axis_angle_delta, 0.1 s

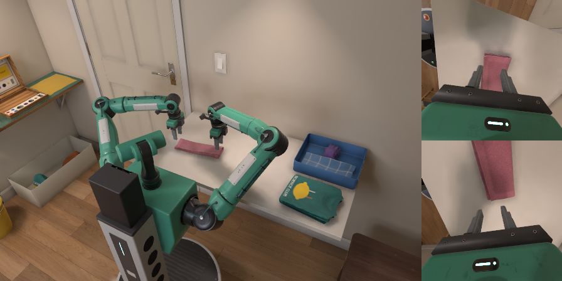R 504 -69 877, 0 -1 -100, 99 11 0, 42. L 480 174 876, 1 1 -100, 100 9 1, 42. Base. Camera -625 -719 1952, 66 41 -63, 49 -87 -5

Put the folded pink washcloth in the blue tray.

right position: -0.1 0.3 -0.4; rotation: 0.31 -0.90 0.31 0.8
left position: -0.1 -0.1 -0.5; rotation: 0.32 -0.90 0.30 0.8
base: 0.0 0.0 0.0
